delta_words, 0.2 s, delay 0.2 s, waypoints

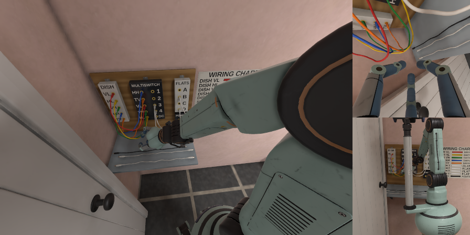R -153 471 336, -69 65 32, 28 65 -70, 27, tips 0 -21 147, 19 11 147, -19 11 147. Base. Head -25 43. Camera 1544, 0 69 73, 100 0 0

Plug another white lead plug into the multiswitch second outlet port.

R left 45 down 79 near 49 tipaway 5 ccw 17 tipright 4 open 1t500500500i500500500m500500500 B500500500
